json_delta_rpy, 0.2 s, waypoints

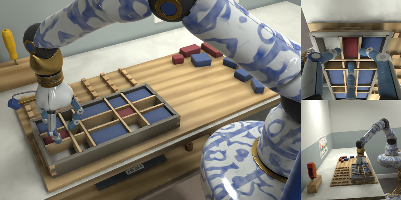R 436 408 871, 0 1 -100, 87 -50 0, 46, tips 0 -36 146, 28 17 146, -21 12 144. Base. Camera -208 515 1427, 69 -40 -60, -50 -87 0

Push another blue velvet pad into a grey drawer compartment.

{"arm": {"position": {"x": 0.0, "y": -0.3, "z": 0.4}, "grip": 0.37, "thumb": {"thumb_x": 0.0, "thumb_y": 0.5, "thumb_z": 0.0}, "index": {"index_x": 2.1, "index_y": 0.2, "index_z": 0.0}, "middle": {"middle_x": -8.0, "middle_y": 4.0, "middle_z": 2.0}}}
